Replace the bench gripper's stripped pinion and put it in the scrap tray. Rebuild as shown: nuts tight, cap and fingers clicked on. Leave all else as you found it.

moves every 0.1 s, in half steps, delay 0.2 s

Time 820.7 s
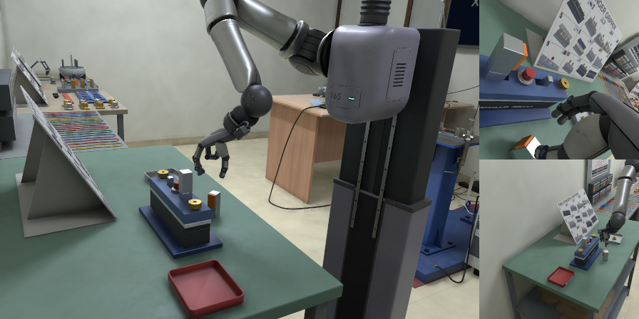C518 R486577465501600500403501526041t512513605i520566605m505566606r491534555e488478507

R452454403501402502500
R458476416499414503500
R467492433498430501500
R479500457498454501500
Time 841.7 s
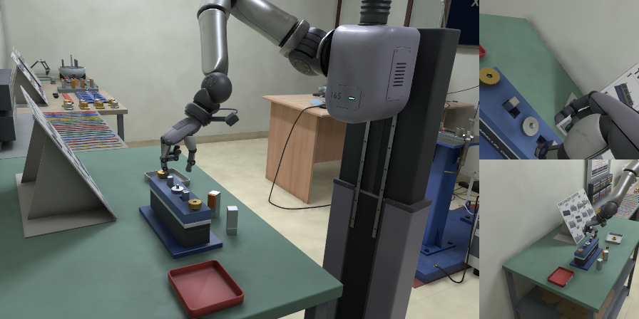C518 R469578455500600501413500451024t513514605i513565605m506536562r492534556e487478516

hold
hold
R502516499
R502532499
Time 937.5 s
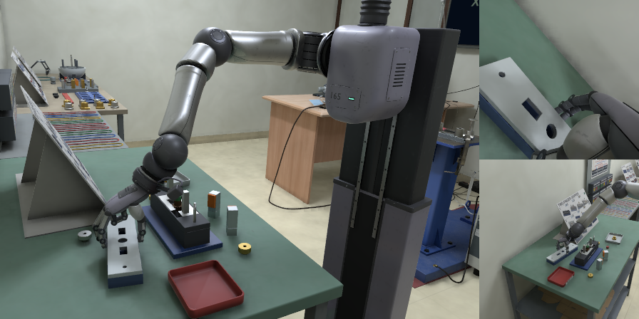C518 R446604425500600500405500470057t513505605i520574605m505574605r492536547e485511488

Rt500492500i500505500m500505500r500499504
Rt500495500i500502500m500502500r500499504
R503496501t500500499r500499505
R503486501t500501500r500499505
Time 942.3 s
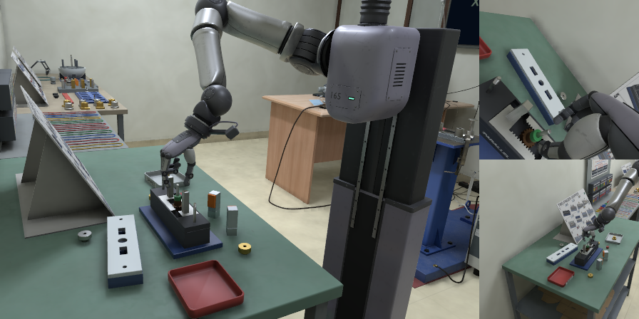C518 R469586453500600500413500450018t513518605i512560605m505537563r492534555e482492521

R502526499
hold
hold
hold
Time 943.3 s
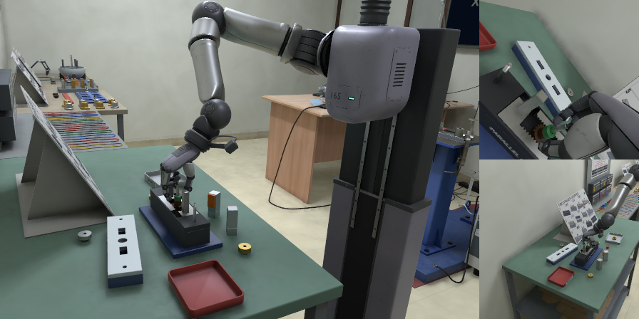C518 R469591453500600500413500450011t513523605i513557605m505537563r492534555e481495519

Rt500505500i501495500
Rt500501499i501495500
Rt500502499i500498500
Rt500507498i500496498m500500499
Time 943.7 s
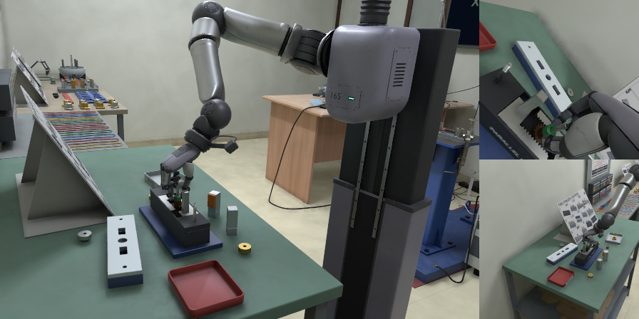C518 R469591453500600500413500450005t512527605i513553606m505537563r492534555e481495519

Rt501512497i501492497m500500497r500500498
R502494499t502514496i502489496
R502478499m500500497r500500497
R502460499m500500497
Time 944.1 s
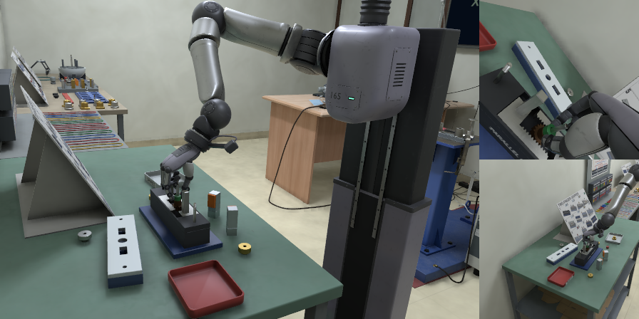C518 R469591453500600500413500450004t512528605i513552605m505537561r492534554e481495519

R502446499t502513495i502489496r500500498e511468521
R505440496m500500497r500500498e513464521
R511442491r500500498e513466514
R524450479t502513496m500500497r500500498e510470493
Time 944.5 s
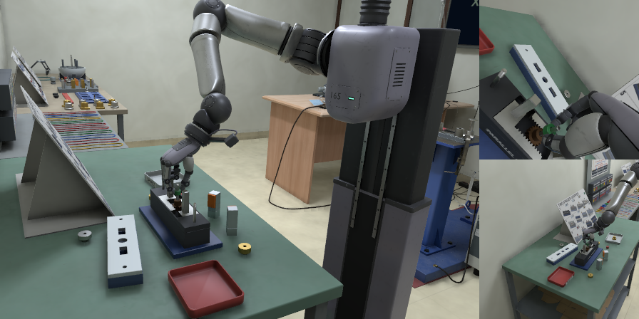C518 R469584453500600500413500450003t512529604i514551605m505537557r492534551e482491522

R547464458r500500498e507476465
R570478440e505486430
R591494422i501488496m500501498r500501498e506496402
R604510412e508508381
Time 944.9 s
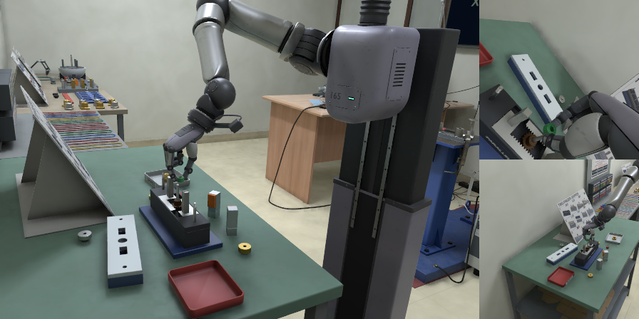C518 R475578448500600500413500450003t513529604i514552605m506537554r492534549e483487518

R611524407e513522368
R611538407e520534363
R609552410500500500500r500501499e527550365
R603566415
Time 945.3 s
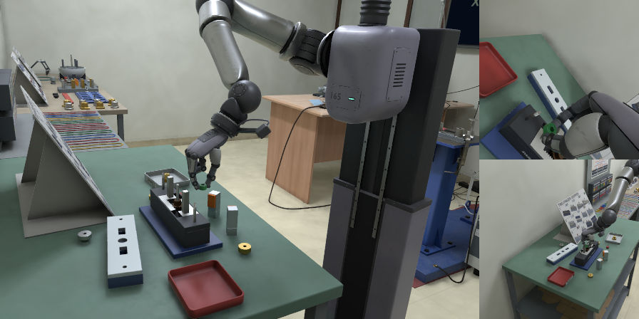C518 R489580436500600500413500451003t513529604i513552605m506538553r492535547e485489499

R593582423
R578594434
R559598451
R541592468
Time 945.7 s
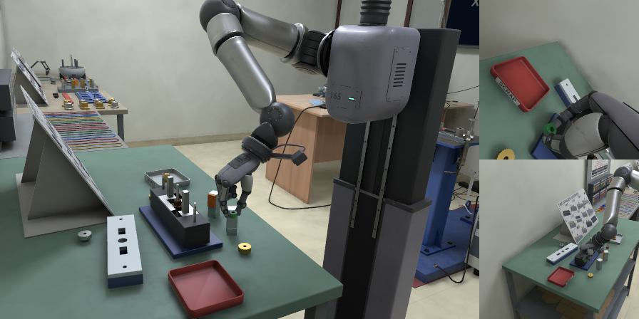C518 R506592422500600501413500451003t513529604i513552605m506538553r492536547e491499479

R523578484
R512562493
R504544498
R503528501
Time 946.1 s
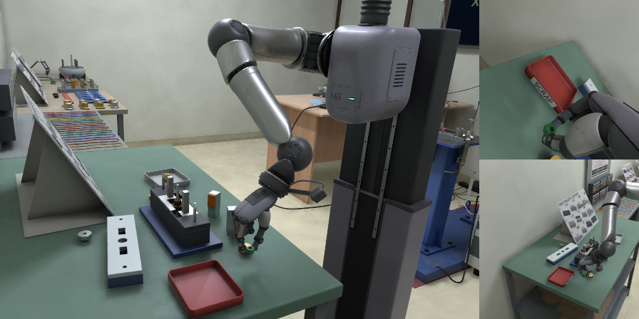C518 R511606418500600500413500451003t513529604i513552605m506538553r492536547e495510471

R503516501
hold
hold
hold
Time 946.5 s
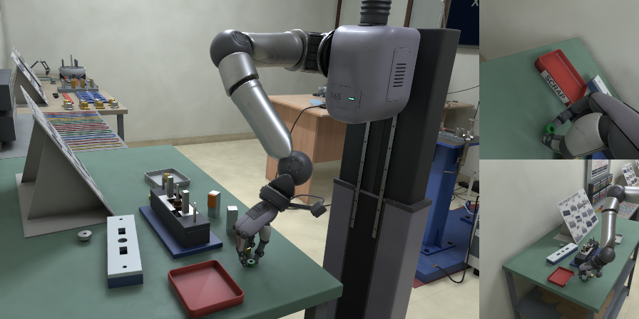C518 R511609418500600500413500451003t513529604i513552605m506538553r492536547e496513471

R500500500t501508498i501492498
Rt500502500i500498500
Rt500499500i500501500
Rt500498500i500502500
Rt500496500i500503500
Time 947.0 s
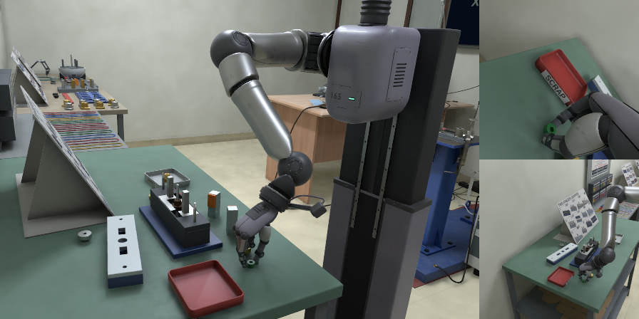C518 R511609418500600500413500451006t513527604i513554605m506538553r492536547e496513471

Rt500493500i500505500m500500501r500500501
Rt500489500i500509500m500499504r500499504
Rt500489500i500510500m500500505r500499505
Rt500491500i500508500m500500505r500500505
R503490501t500494500i500505500m500500505r500499505
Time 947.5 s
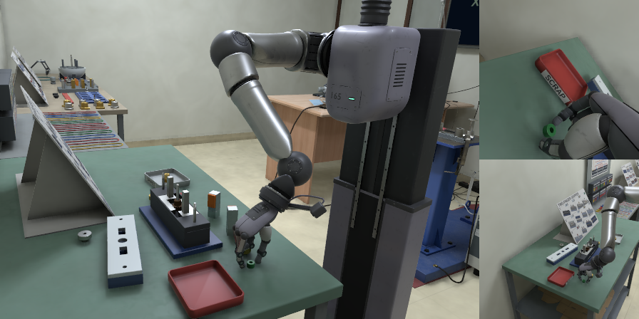C518 R511609418500600500413500451020t513517604i513562605m506537557r492535551e496513471

R501468502t500498500m500499505r500499504
R497440503500502500500t500505500i500497500e489460515
R488412512t501512499i501491499m499500500r500500499e479436533
R473398524t500503500i500496500m500500501r500500501e472422551
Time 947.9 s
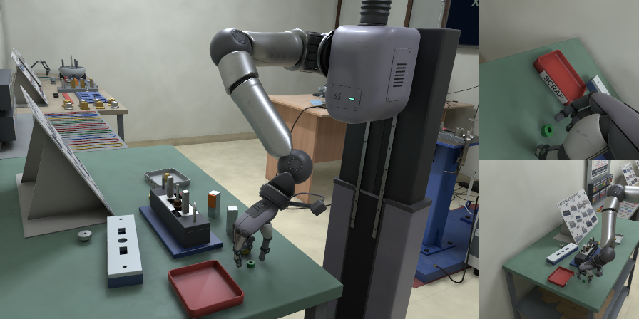C518 R510604418500600500413500451021t513517604i513564605m506536562r492534555e495510471

R454394541t500503500i500497500m499500500r500500501e467414571
R438402554t499497501i499501501m500500501e464416589
R424416567e464424604
R413430576t500498500e465438617
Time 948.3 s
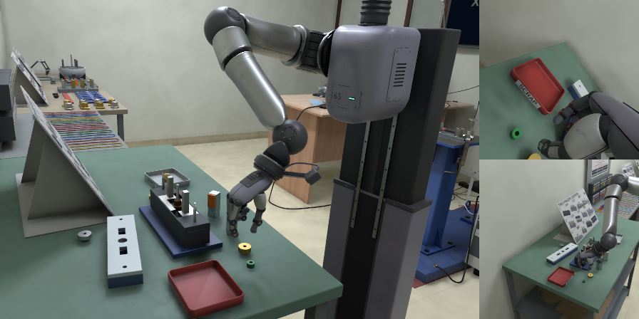C518 R503588425500600500413500451016t513520605i513561605m505536562r492534556e490497481

R408444580e470450624
R403456585e476462628
R404468586e483472624
R405476584e490482619
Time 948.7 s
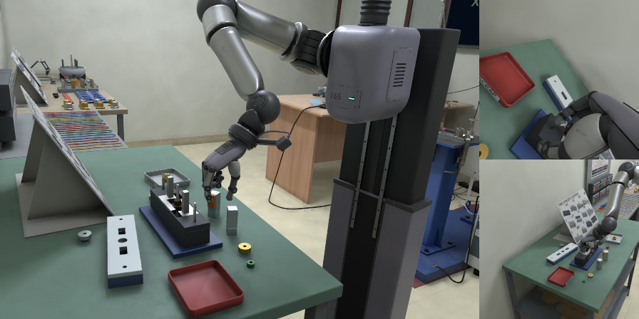C518 R488580437500600500413500451018t513518604i513561606m505536562r492534556e485488500

R411486577e495492606
R424496567e497500590
R438504554
R456508540
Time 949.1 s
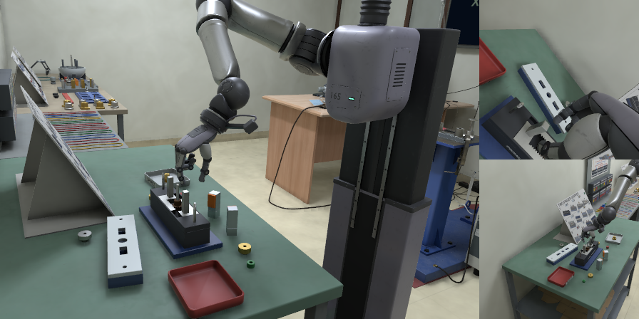C518 R474578449500600500413500451018t513518604i513561606m505536562r492534556e483486517

R473508524
hold
hold
hold
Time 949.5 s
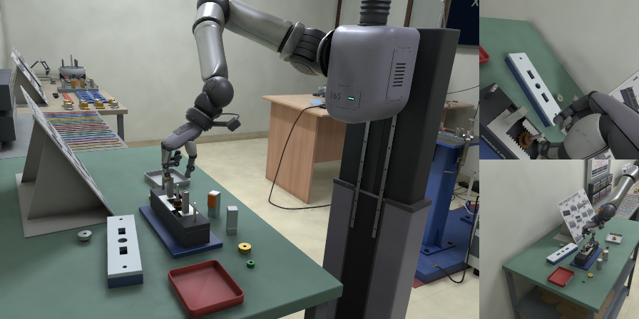C518 R470579453500600500413500451018t513518604i513561606m505536562r492534556e483487523

hold
R502518499
R502538499
R502560499
R502568499
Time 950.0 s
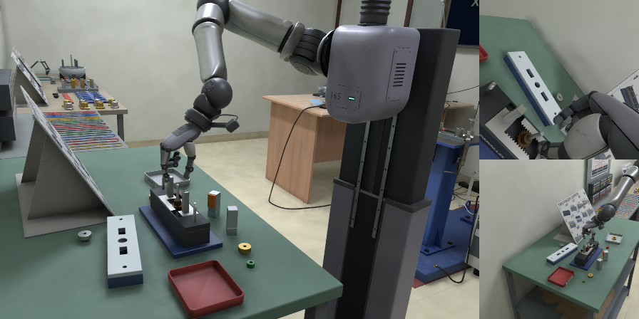C518 R469581453500600500413500451018t513518604i513561606m505536562r492534556e483489522

R502564499
R504554498
R504534498
R504518498
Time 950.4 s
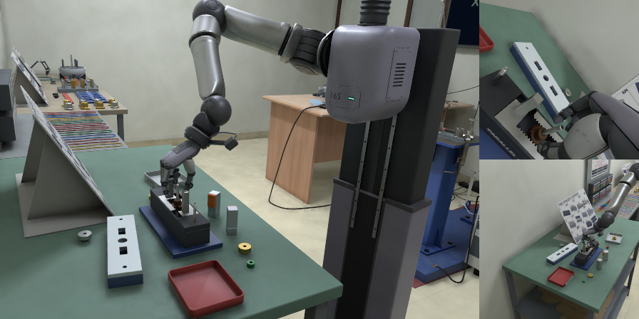C518 R469591453500600500413500451018t513518604i513561606m505536562r492534556e481495518

hold
hold
hold
Rt500504500i500494500
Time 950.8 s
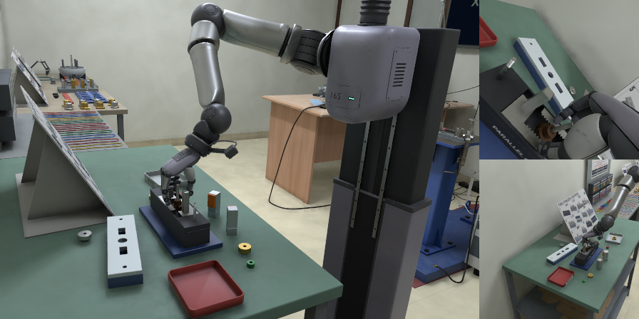C518 R469594453500600500413500451018t513518604i513561606m505536562r492534556e480497517

Rt500505500i500493500
Rt500505500i500493500
Rt500504500i501493499
Rt500504500i501493500
Rt500504500i501494500
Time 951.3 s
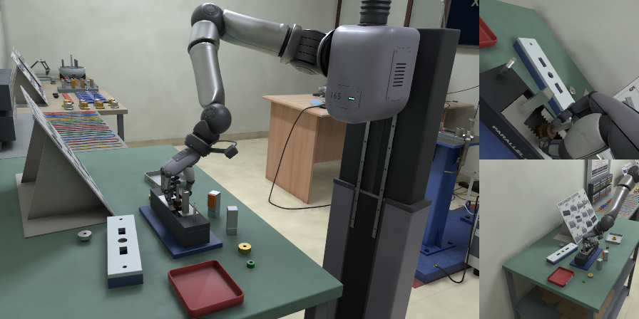C518 R469594453500600500413500451009t513524604i513553606m505537562r492534556e480497517

Rt500504500i500500499
Rt500503499i500495498
Rt500506498i501491497m500500498r500500498
Rt501510497i502486496m500500497
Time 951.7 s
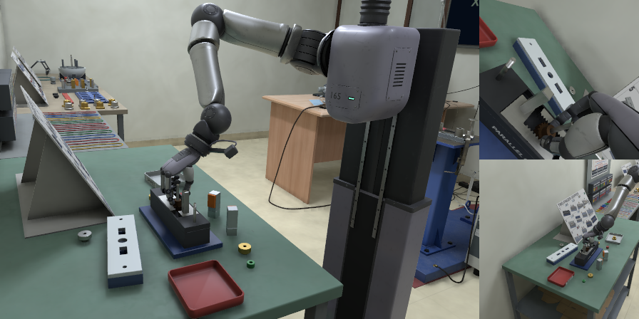C518 R469594453500600500413500451005t513526604i513551605m505537562r492534555e480497517

R502496499t501510497r500500497
R502482499t501511497m500500497e502494510
R504464498r500500498
R504448498m500500497r500500498
R504438500r500500498
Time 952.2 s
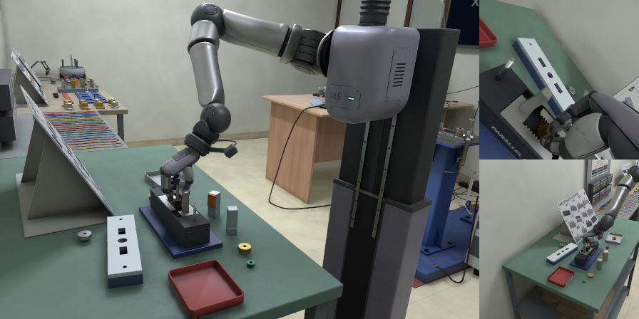C518 R469592453500600500413500451005t513526604i513549606m505537559r492534552e480496518

R504434500t501509497i502490496m500500497r500500498
R504432498r500500498
R506436493m500500498r500500498
R510444483500502500500m500500498r500501498
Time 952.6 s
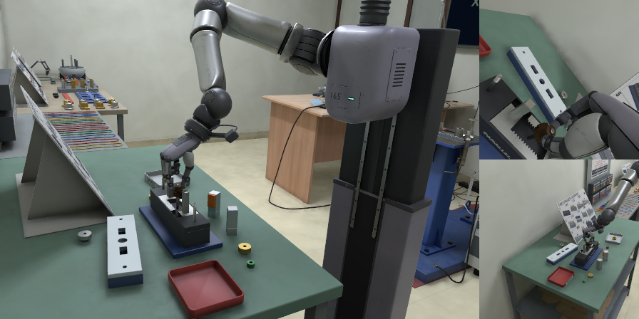C518 R469581453500600500413500451005t512526604i514550605m505537555r492534550e483489522

R517458458500508500500e508476464
R526472428500516500500e504486427
R535486398501522502500t502510497i501491497m500501499r500501499e505498385
R546500378500526500500e512508360
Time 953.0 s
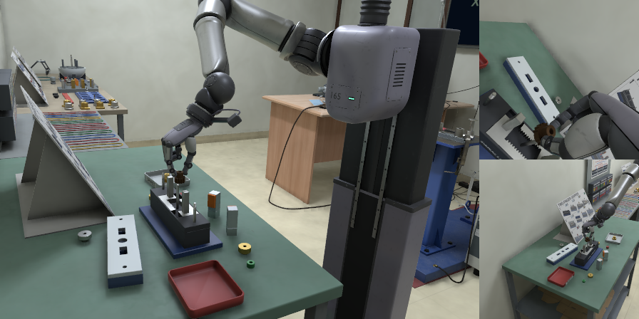C518 R471575448500600500411500454005t512526604i514549605m505537554r492535548e484485518

R552512367500528500500t502511497i502490497e520522348
R555522364500528500500i502489497e530536346
R555532364500528500500t501511497
R554540366500528500500i501488496
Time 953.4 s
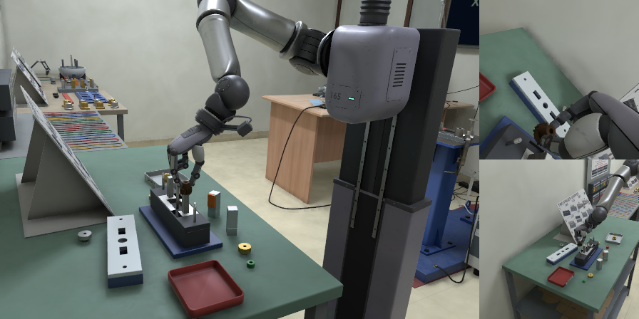C518 R479577426500600501405500470005t513526604i514550606m505538553r492536547e487487496

R552552371498528501500
R549564379498526501500
R542574400498522501500
R534578421498516501500
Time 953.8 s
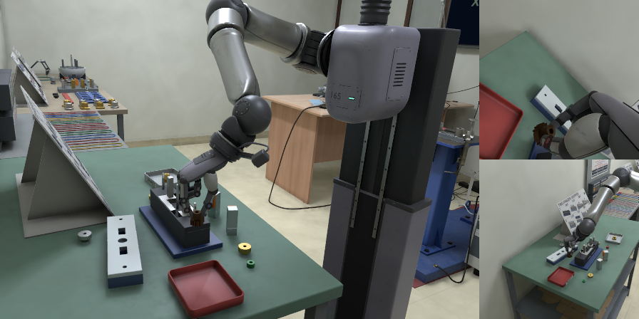C518 R486584408500600501402500483005t513526604i513549606m505538553r492536547e495497474

R524574449498510501500
R512566473498506501500
R506544489
hold
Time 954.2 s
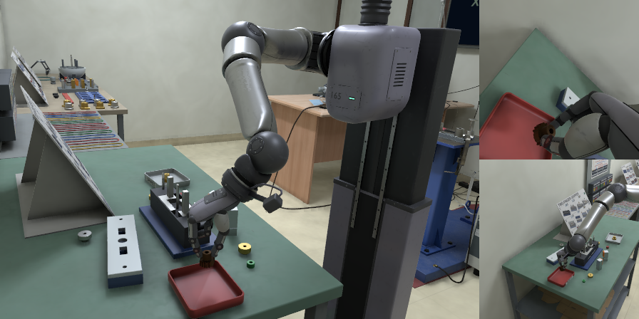C518 R490597398500600501400500491005t513526604i513549606m505538553r492536547e503510463

hold
hold
hold
hold
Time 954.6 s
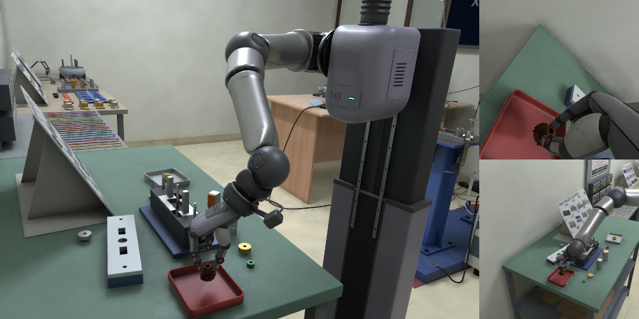C518 R490599397500600500400500491005t513526604i513549606m505538553r492536547e504513462

hold
hold
R499498503
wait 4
R501514497
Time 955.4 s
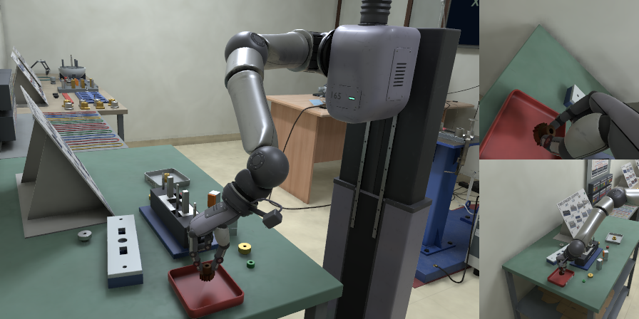C518 R490599398500600500400500491005t513526604i513549606m505538553r492536547e504513463

R499528498
R499538498
R499534498
R501522497
hold
